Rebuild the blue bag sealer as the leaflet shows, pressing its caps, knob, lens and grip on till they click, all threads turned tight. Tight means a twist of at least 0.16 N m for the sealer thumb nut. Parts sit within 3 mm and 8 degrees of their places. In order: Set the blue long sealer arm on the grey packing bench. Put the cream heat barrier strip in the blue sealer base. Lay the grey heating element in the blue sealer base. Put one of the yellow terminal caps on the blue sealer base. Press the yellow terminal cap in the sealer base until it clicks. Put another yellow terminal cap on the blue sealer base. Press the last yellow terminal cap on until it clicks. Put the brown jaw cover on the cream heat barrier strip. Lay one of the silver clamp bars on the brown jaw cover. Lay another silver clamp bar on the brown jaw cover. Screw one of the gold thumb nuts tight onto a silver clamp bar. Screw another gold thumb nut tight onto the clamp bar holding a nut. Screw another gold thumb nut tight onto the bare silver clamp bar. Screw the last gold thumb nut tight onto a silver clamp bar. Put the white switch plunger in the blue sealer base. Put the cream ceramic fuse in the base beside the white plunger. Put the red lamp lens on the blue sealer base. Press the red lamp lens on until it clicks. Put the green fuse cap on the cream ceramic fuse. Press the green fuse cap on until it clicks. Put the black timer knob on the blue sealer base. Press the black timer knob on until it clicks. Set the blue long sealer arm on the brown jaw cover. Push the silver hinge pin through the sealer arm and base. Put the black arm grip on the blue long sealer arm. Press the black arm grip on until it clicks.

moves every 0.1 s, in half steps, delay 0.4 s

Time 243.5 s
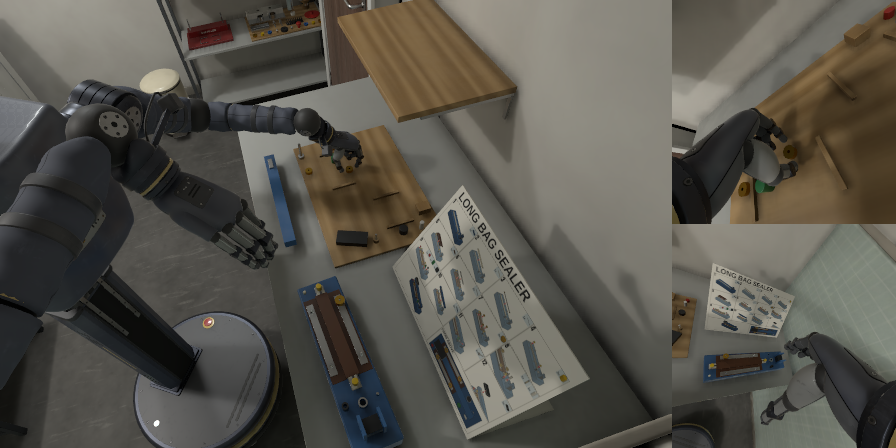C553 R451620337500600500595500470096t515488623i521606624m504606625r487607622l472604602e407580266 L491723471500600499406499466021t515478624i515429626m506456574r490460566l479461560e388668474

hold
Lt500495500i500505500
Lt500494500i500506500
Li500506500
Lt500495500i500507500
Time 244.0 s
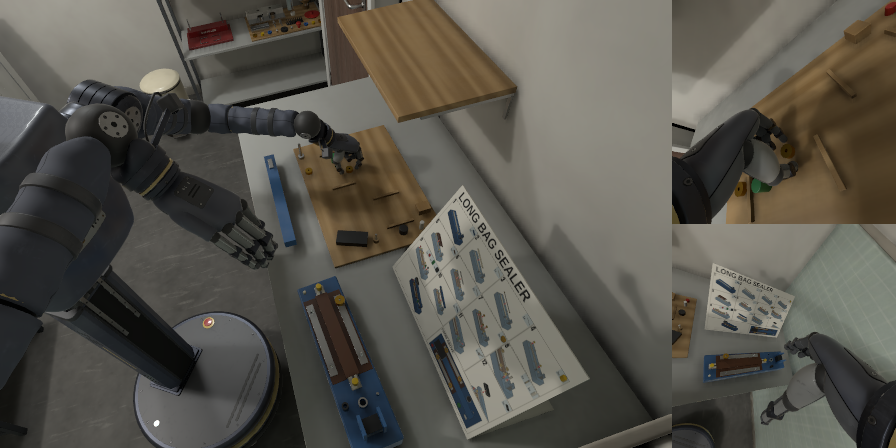C553 R451620337500600500595500470096t515488623i521606624m504606625r487607622l472604602e407580266 L491724472500600499406500465021t515478624i515429626m506456574r490460566l479461560e388668474

Li500506500
Lt500496500i501507500
Lt500497499i501505498
Lt500492498i501508497m500500498r500500498l500500498
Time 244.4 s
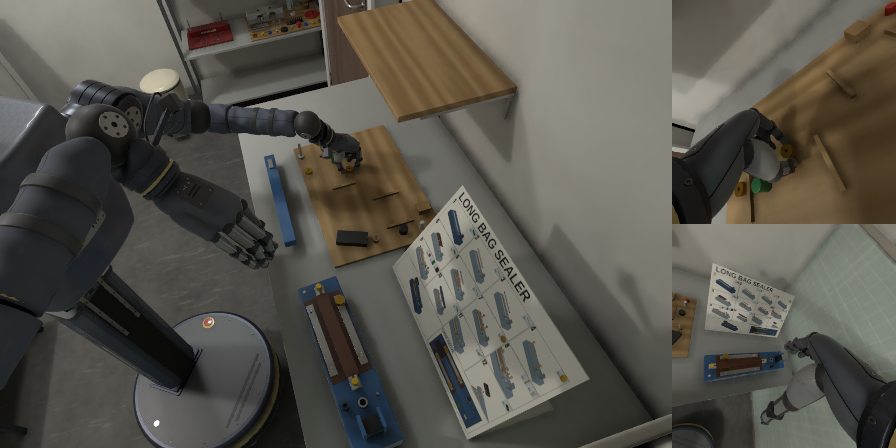C553 R451620337500600500595500470096t515488623i521606624m504606625r487607622l472604602e407580266 L491723471500600500406500465012t515472624i515435626m506456574r490460566l479461560e388668474

Lt501487496i501511496m500500497r500500497
Lm500500497r500500497l501500497
Lt502487497i502511497m500500497r500500497
Li502512496m500500497r500500497l501499497
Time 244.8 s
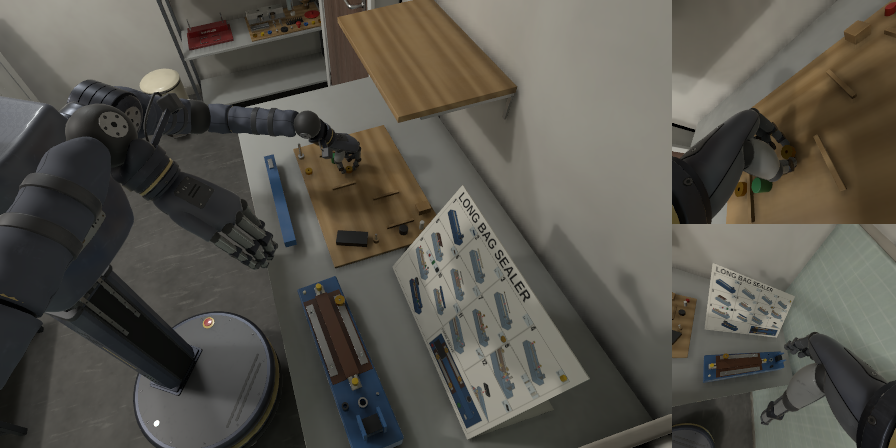C553 R451620337500600500595500470096t515488623i521606624m504606625r487607622l472604602e407580266 L491723472500600500406500465009t515472625i516439626m506456574r490460566l479461559e388668474

Lm500500497r500500497
hold
Lt502488497m500500497r500499497l500500498
L500498500
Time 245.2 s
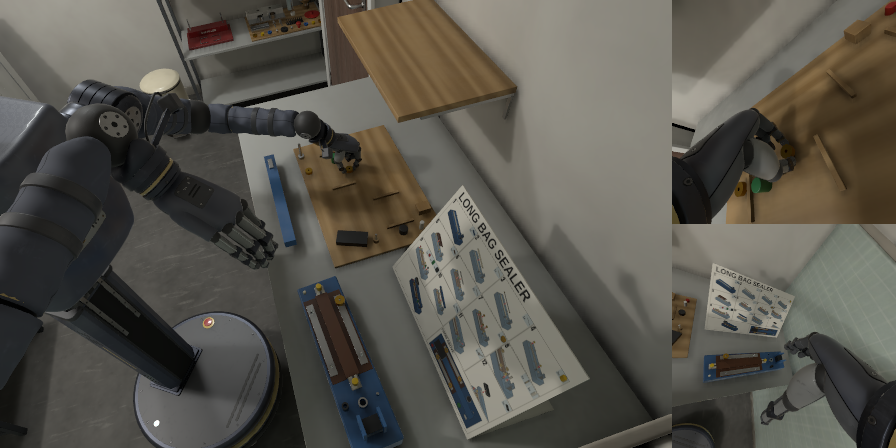C553 R451620337500600500595500470096t515488623i521606624m504606625r487607622l472604602e407580266 L491724472500600500406500465008t515470624i516439626m507456570r490460562l479460556e388668474

L500490500
L501478496m500500497r499499498l500499498
L502470480500504500500
L503466460500508502500
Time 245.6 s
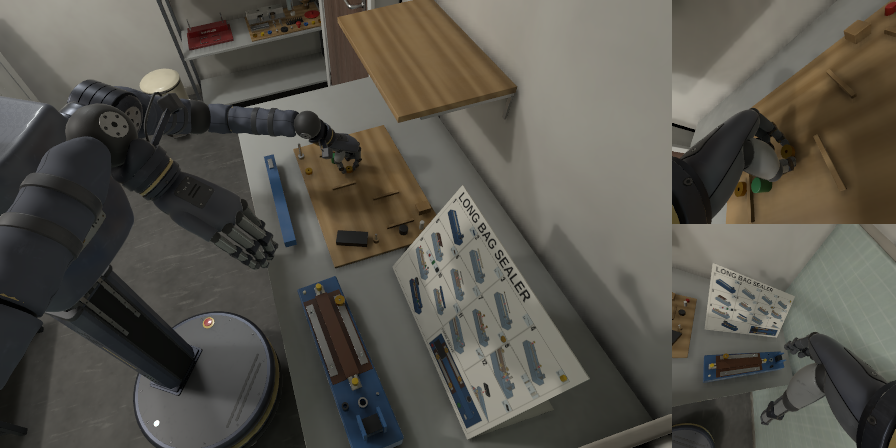C553 R451620337500600500595500470096t515488623i521606624m504606625r487607622l472604602e407580266 L491724472500600499406500465008t515471625i516439625m507456566r490459558l479460553e388668474

L506468434500512502500m500499499r500499499l500499499
L508472414500516502500
L507480401500520502500
L506484395500522500500
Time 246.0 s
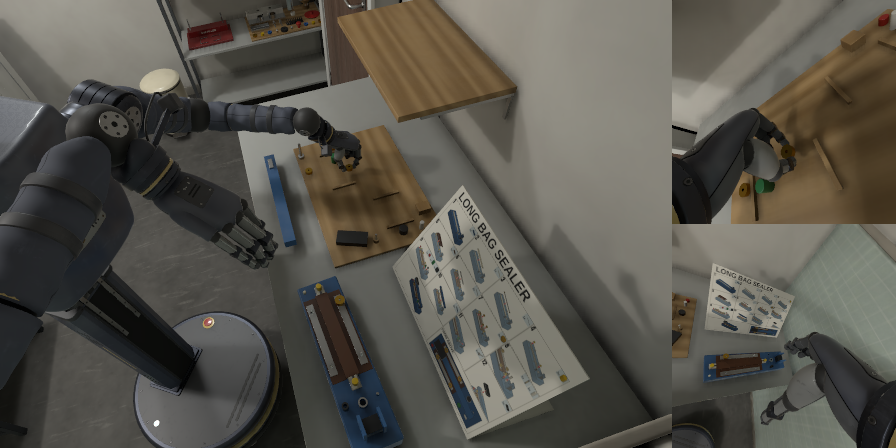C553 R451620337500600500595500470096t515488623i521606624m504606625r487607622l472604602e407580266 L492718467500600499405499468008t515471625i516439625m507456564r490458557l479459551e389667475

L507486393500522500500
L507488393498522500500
L506488395498522500500
L504488395500522500500
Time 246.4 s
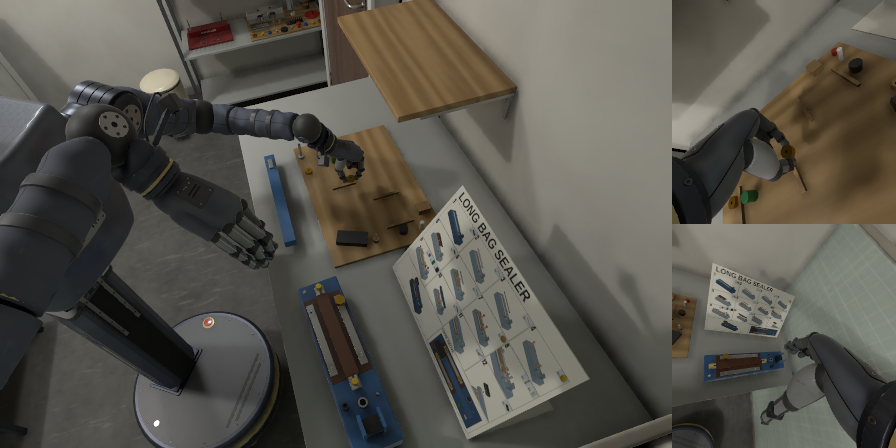C553 R451620337500600500595500470096t515488623i521606624m504606625r487607622l472604602e407580266 L493714450498600500402498479009t515471625i516439625m507455563r490458556l478458551e393668473

L505488393500522500500
L505488393500522500500
L502488394500522502500
L502488394498522500500
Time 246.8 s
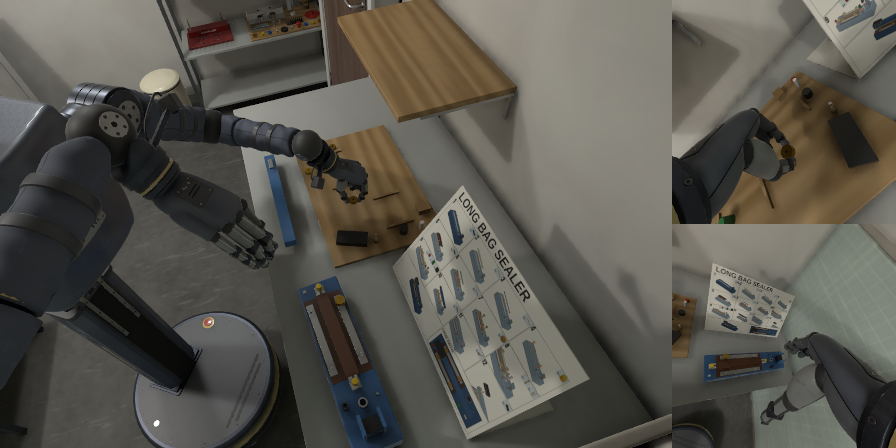C553 R451620337500600500595500470096t515488623i521606624m504606625r487607622l472604602e407580266 L494711425499600500400499497009t515471625i516439625m507455563r490458556l478458551e402673465

L504488395498522500500
L502488394500522500500
L502486394500522500500
L502486394498520500500
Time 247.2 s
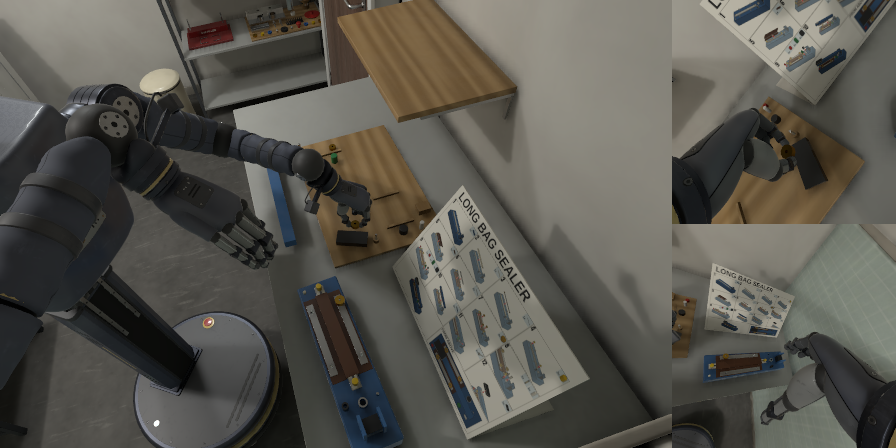C553 R451620337500600500595500470096t515488623i521606624m504606625r487607622l472604602e407580266 L495708402499600500401499514009t515471625i516439625m507455563r490458556l478458551e410677455

L502484394498520500500
L500484394500522500500
L500486394500522500500
L502486394498522500500
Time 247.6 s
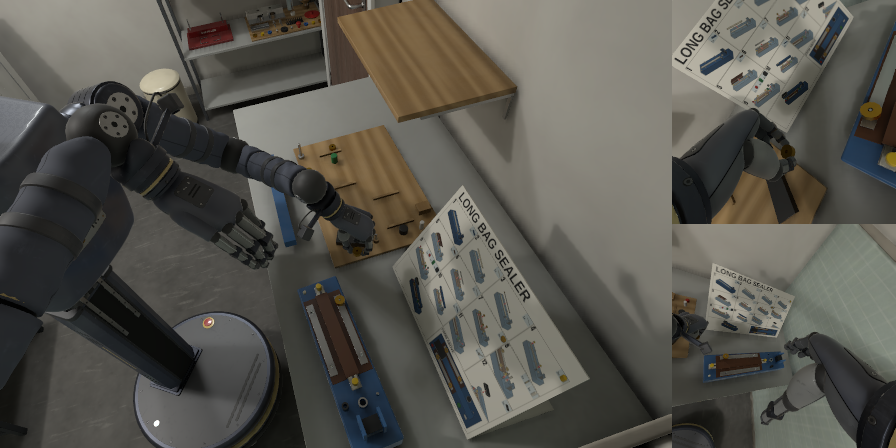C553 R451620337500600500595500470096t515488623i521606624m504606625r487607622l472604602e407580266 L496706379499600500404498529009t515471625i516439625m507455563r490458556l478458551e419680442

L502484394498522498500
L500484396498522498500
L499488398500520500500
L499490400500520500500
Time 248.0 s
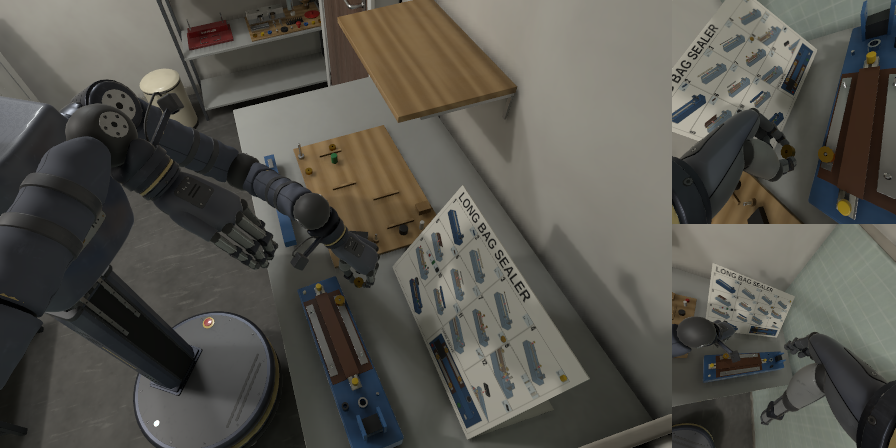C553 R451620337500600500595500470096t515488623i521606624m504606625r487607622l472604602e407580266 L496703356498600501410498544009t515471625i516439625m507455563r490458556l478458551e427679427

L499494412498518498500t502487496i501511497r500499500e525476448
L497502430498514498500e529472471
L499510455498508500500e518482483
L499516475498504500500
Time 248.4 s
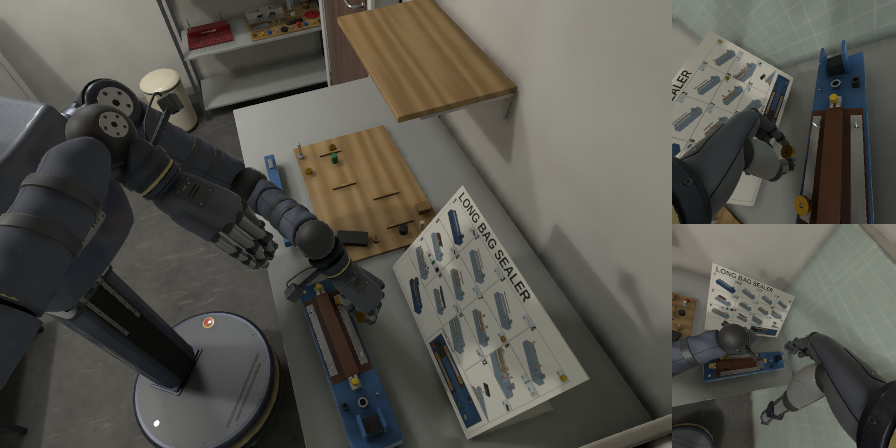C553 R451620337500600500595500470096t515488623i521606624m504606625r487607622l472604602e407580266 L496700334499600501418498558009t515471625i516439625m507455563r490458556l478458551e433676411

L498512489
hold
hold
hold
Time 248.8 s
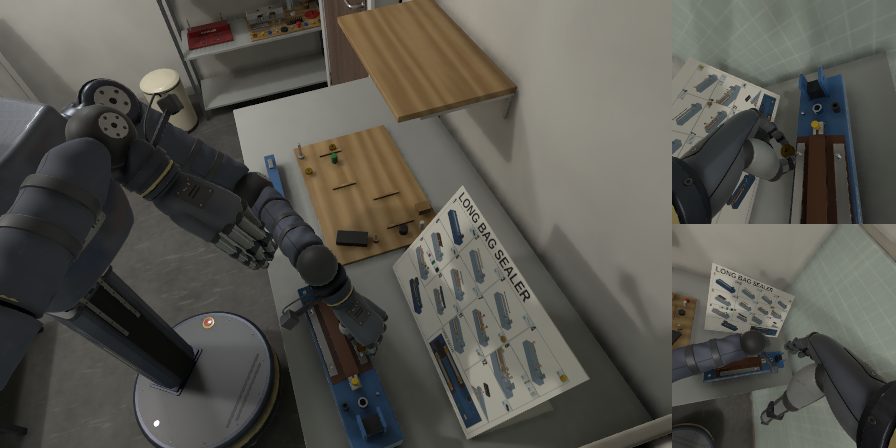C553 R451620337500600500595500470096t515488623i521606624m504606625r487607622l472604602e407580266 L496701323500600500423499563008t516469624i515438626m507455563r490457556l478458551e437672406

hold
L502498500e493504494
L500498500500502500500e480516479
Le468526469
L498500500500500500500e465528462
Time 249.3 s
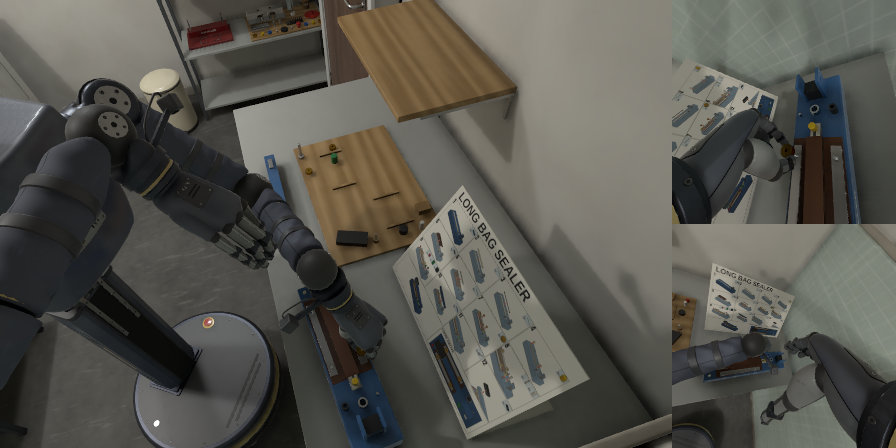C553 R451620337500600500595500470096t515488623i521606624m504606625r487607622l472604602e407580266 L496702322500600500423500564008t516469624i515438626m507455563r490457556l478458551e437672405

Le464524459
Le471516465
Lt501489497i502513496
hold
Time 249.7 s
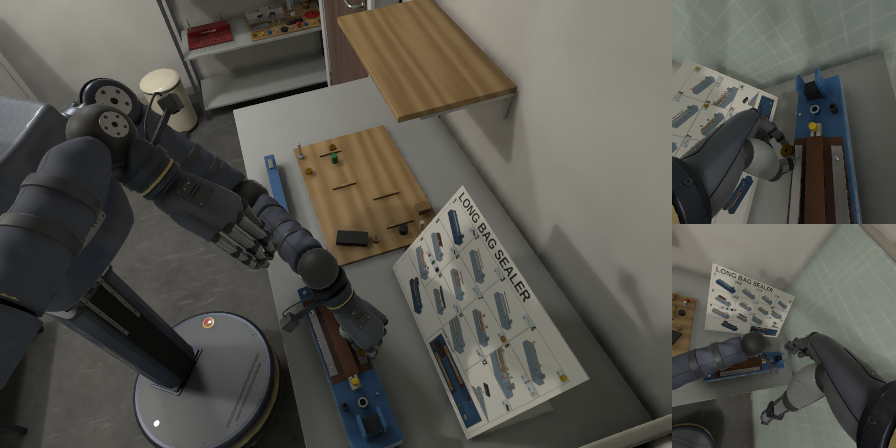C553 R451620337500600500595500470096t515488623i521606624m504606625r487607622l472604602e407580266 L496702322500600500423500564008t516469624i515438626m507455563r490457556l478458551e431677400

hold
hold
hold
L500500500
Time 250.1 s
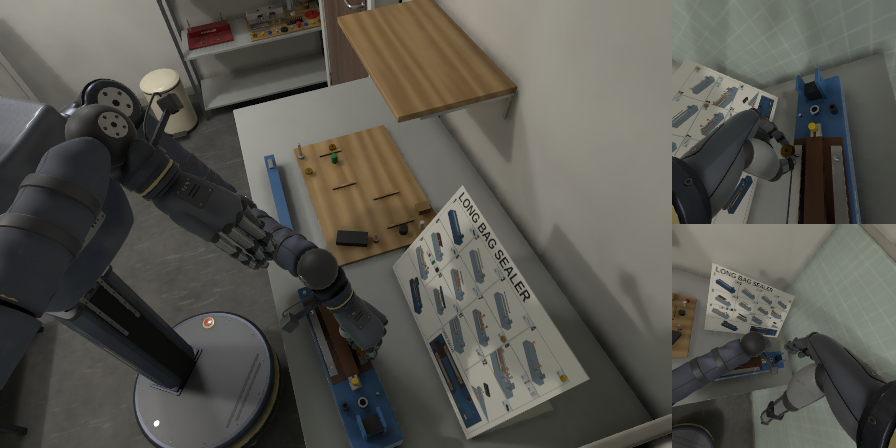C553 R451620337500600500595500470096t515488623i521606624m504606625r487607622l472604602e407580266 L496702322500600500423500564008t516469624i515438626m507455563r490457556l478458551e427679395

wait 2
L500500502
L497502503e502500509
L497504503e507498514
L498506500e509496514
L500506500e510496512
L500508500e508496512
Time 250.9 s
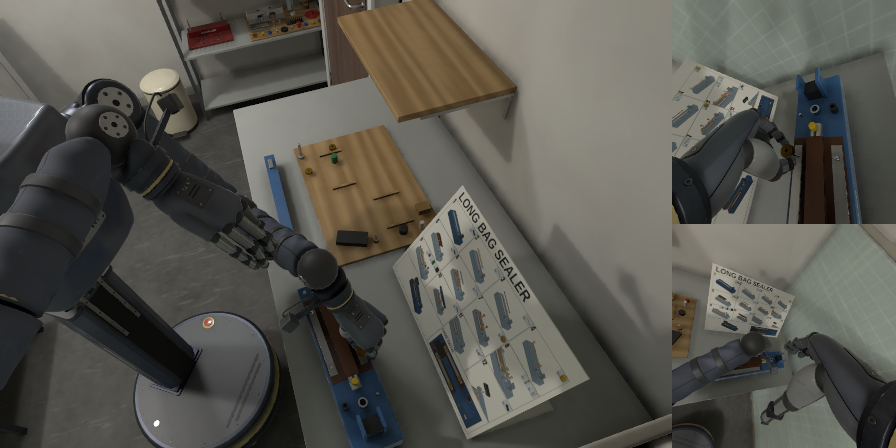C553 R451620337500600500595500470096t515488623i521606624m504606625r487607622l472604602e407580266 L496703323500600500423500564008t516469624i515438626m507455563r490457556l478458551e427679396

L500508500e508496512
L500508500e508496512
L500508500e508496512
L498508500e508496512
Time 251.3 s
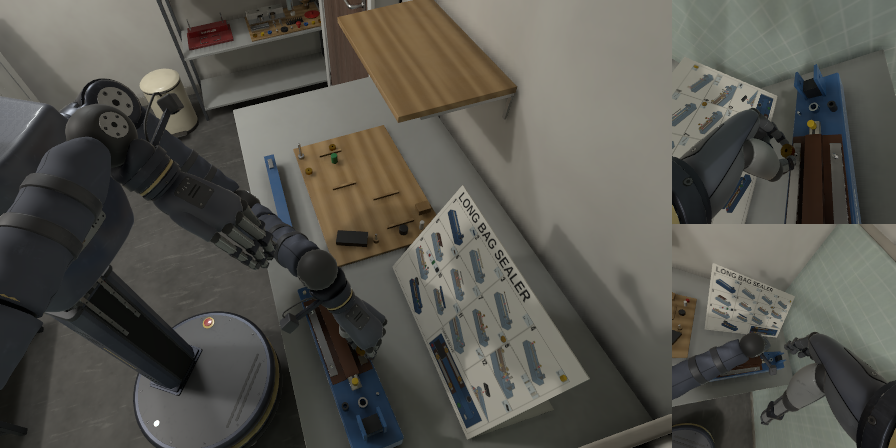C553 R451620337500600500595500470096t515488623i521606624m504606625r487607622l472604602e407580266 L495704323500600500423500564008t516469624i515438626m507455563r490457556l478458551e429678399

L498508500e508494512
L500510500e508494512
Le507496508
L500502500
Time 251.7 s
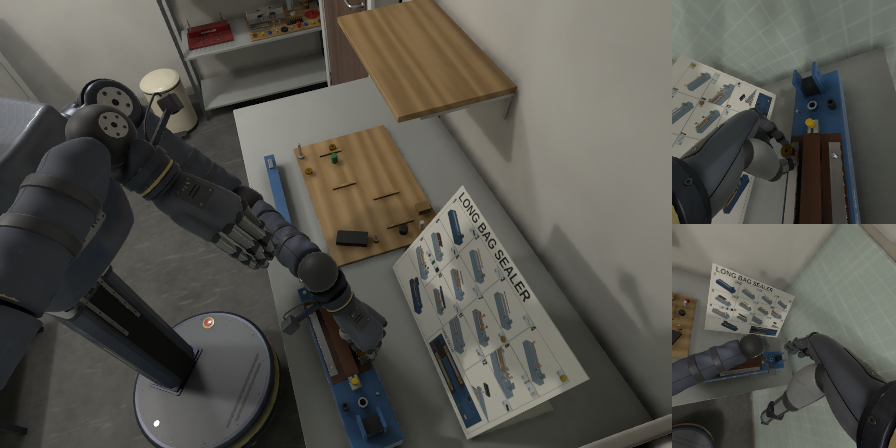C553 R451620337500600500595500470096t515488623i521606624m504606625r487607622l472604602e407580266 L495706323500600500423500564008t516469624i515438626m507455563r490457556l478458551e431677401

hold
hold
Lt500494498i501507498
L500498500t500499500i500500501
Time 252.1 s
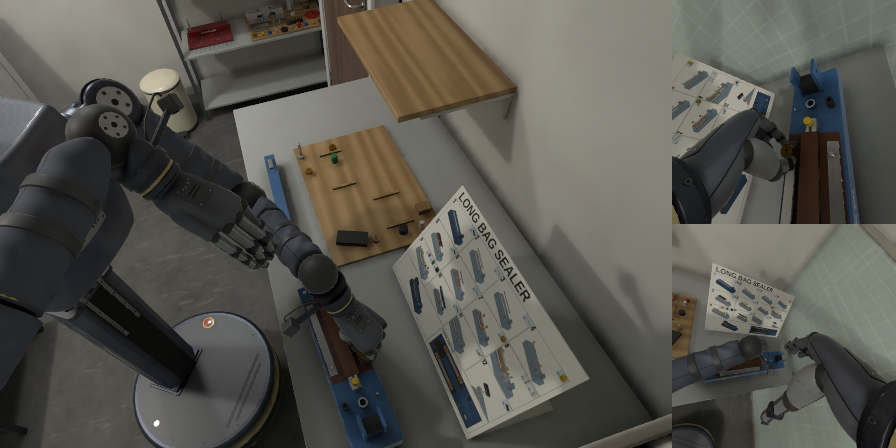C553 R451620337500600500595500470096t515488623i521606624m504606625r487607622l472604602e407580266 L495707323500600500423500564008t516470624i515438626m507455563r490457556l478458551e432676403

Lt500501500i500498500
Lt500502500i500497500
L509500504t500503500i499497499
L514500509t500506500i500493499m500500502r500501502l500501501
L495500522i500495500m500499504r500500504l501503503e507496532
L467500530i500497500m500500505r500501504l500501504e499504551
L464500517t500499500m499500506r500503504l500501503e495508534
L476500497m499501505r500502504l500499504
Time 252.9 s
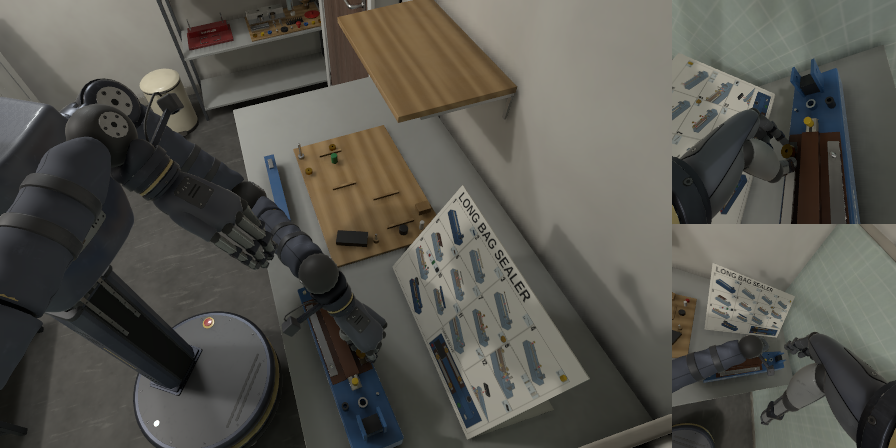C553 R451620337500600500595500470096t515488623i521606624m504606625r487607622l472604602e407580266 L497707323500600500423500564014t516474624i515434626m507455563r490457556l478458551e433676403

L481502486i502509499r500501505l501501504
L479502481i502512498m500500502l501501504
L478502481i503515498m500500502
L481502484i503518498r500500501
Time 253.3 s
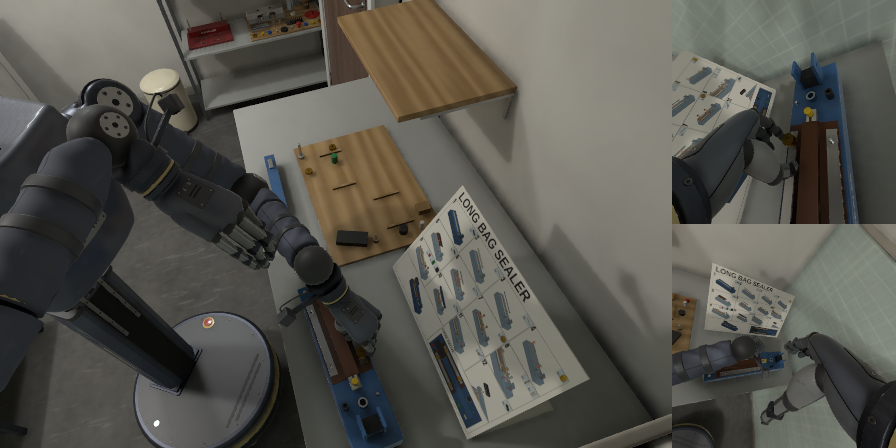C553 R451620337500600500595500470096t515488623i521606624m504606625r487607622l472604602e407580266 L493707327501600500423501564023t515477624i513422626m506455570r490460561l478460555e433677410

L507500479i503518497
L534500477i502514497m500501501
L544502495
L534502522i499496501
